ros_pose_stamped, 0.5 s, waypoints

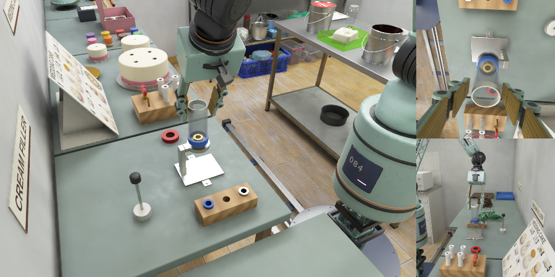R 628 -181 229, -3 -39 -92, 100 -9 0, 68. Camera 870 420 652, -32 -71 -63, -91 41 1
pose: {position: {x: 0.6277, y: -0.1806, z: 0.2290}, orientation: {x: 0.722, y: 0.662, z: -0.145, w: 0.136}}
gripper: {position: 0.0681}

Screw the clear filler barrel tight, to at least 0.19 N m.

pose: {position: {x: 0.6272, y: -0.1835, z: 0.2349}, orientation: {x: 0.737, y: 0.676, z: -0.017, w: 0.019}}
